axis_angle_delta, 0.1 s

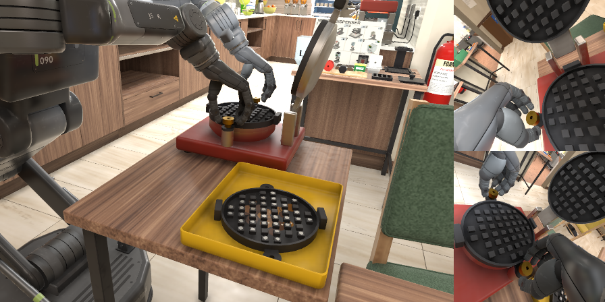R 518 72 865, 0 0 -100, 80 60 0, 30, tips 15 24 124, 22 69 125, 4 69 125, -12 70 122, -27 72 110. L 519 281 865, 0 0 -100, -95 -33 0, 32, tips 15 -23 125, 21 -70 125, 4 -70 125, -13 -70 121, -28 -72 109. Base. Camera 784 -612 1116, -33 85 -42, 92 38 5

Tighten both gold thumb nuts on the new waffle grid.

right position: 0.1 0.0 0.0; rotation: 0.02 0.02 1.00 20.7; gripper: 3.0; thumb: 0.0 0.0 0.0; index: 0.0 -0.1 0.0; middle: 0.0 0.1 0.0; ring: 0.0 0.0 0.0; little: 0.0 0.0 0.0
left position: 0.0 0.1 0.0; rotation: 0.01 0.03 1.00 21.2; gripper: 3.1; thumb: 0.0 -0.1 0.0; index: 0.0 0.0 0.0; middle: 0.0 0.0 0.0; ring: 0.0 0.0 0.0; little: 0.0 0.0 0.0
base: 0.0 0.0 0.0
